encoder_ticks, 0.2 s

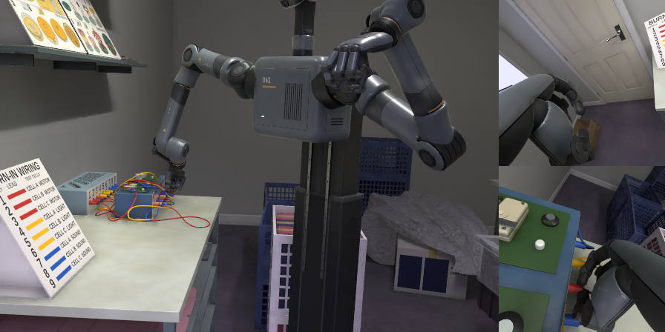R joints 39 111 -115 101 -122 35 -1, 109 -639 856, 27 -14 -95, -80 -58 -14, 0, tips 17 35 107, 25 57 109, 6 44 67, -13 40 60. L joints -7 57 56 136 81 -99 13, 392 440 1297, 20 -2 -98, -97 11 -20, 10, tips 18 -28 107, 26 -65 109, 6 -44 75, -13 -40 67. Torso joints 769. Base. Camera 1235 1110 1307, -66 -74 -16, -75 66 4
2492,3310,743,3193,661,2450,2036,0,17,35,107,25,57,109,6,44,67,-13,40,60,1968,2691,2687,3599,2967,922,2192,10,18,-28,107,26,-65,109,6,-44,75,-13,-40,67,769,0,0,2048

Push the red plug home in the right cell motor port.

2493,3306,746,3183,674,2450,2023,0,19,48,100,24,44,102,6,44,65,-13,41,57,1968,2692,2686,3599,2966,923,2193,10,17,-28,107,25,-65,108,6,-44,74,-13,-40,66,769,0,0,2048
